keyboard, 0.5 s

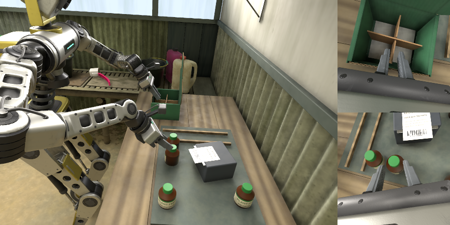R 17 474 577, 62 74 26, 38 0 -92, 42. L -30 495 968, 57 82 -2, -3 0 -100, 18. Base. Camera 581, 3 52 85, 100 -5 0

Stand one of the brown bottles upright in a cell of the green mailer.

R> d19 f23 w7 L> a10 r52 w52 k1 e15 l2 z3
